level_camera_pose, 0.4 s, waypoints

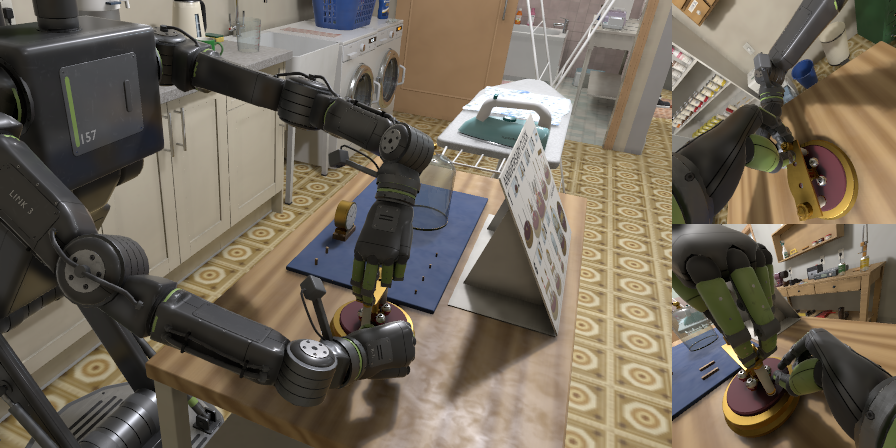R 112 552 680, 11 54 84, 98 -21 1, 0, tips 18 39 124, 16 57 126, 6 44 75, -10 40 66, -21 39 59. L 79 481 689, 2 100 1, 32 -2 95, 12, tips 15 -33 125, 24 -58 125, 7 -62 126, -10 -43 56, -22 -42 51. Base. Camera 596, 3 47 88, 100 -6 0
R528638420511554584598479501000t500500500i500500500m500500500r500500500l500500500 L520620422502600501532498595012t500500500i500500500m500500500r500500500l500500500 B500500500

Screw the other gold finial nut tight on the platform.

R527641420510555583598480502012t482484501r500501500 L520620423500600501471499596020t500503499i500494499m500497499r500504507l501502507
